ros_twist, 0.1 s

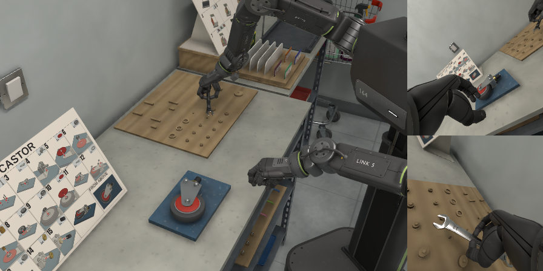R 416 -503 74, 0 0 -100, 91 -42 0, 3, tips 15 28 91, 16 48 93, 5 38 52, -9 36 47, -19 35 43. L 518 39 157, 22 -19 -96, -72 63 -29, 24, tips 13 -21 105, 20 -57 105, 5 -57 105, -8 -34 56, -17 -33 50. Base. Camera 995 714 938, -33 -72 -61, -91 42 0

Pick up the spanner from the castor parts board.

right_twist: {linear: {x: 0.060, y: 0.050, z: 0.000}, angular: {x: -0.01, y: 0.02, z: 0.18}}
right_gripper: {position: 0.000}
right_thumb: {thumb_x: 0.000, thumb_y: 0.000, thumb_z: 0.000}
right_index: {index_x: 0.000, index_y: 0.000, index_z: 0.000}
right_middle: {middle_x: 0.000, middle_y: 0.000, middle_z: 0.000}
right_ring: {ring_x: 0.000, ring_y: 0.000, ring_z: 0.000}
right_little: {little_x: 0.000, little_y: 0.000, little_z: 0.000}
left_twist: {linear: {x: 0.001, y: 0.004, z: -0.001}, angular: {x: 0.00, y: 0.00, z: 0.00}}
left_gripper: {position: 0.024}
left_thumb: {thumb_x: 0.000, thumb_y: 0.000, thumb_z: 0.000}
left_index: {index_x: 0.000, index_y: 0.000, index_z: 0.000}
left_middle: {middle_x: 0.000, middle_y: 0.000, middle_z: 0.000}
left_ring: {ring_x: 0.000, ring_y: 0.000, ring_z: 0.000}
left_little: {little_x: 0.000, little_y: 0.000, little_z: 0.000}
cmd_vel: {linear: {x: 0.022, y: 0.024}, angular: {z: -0.18}}
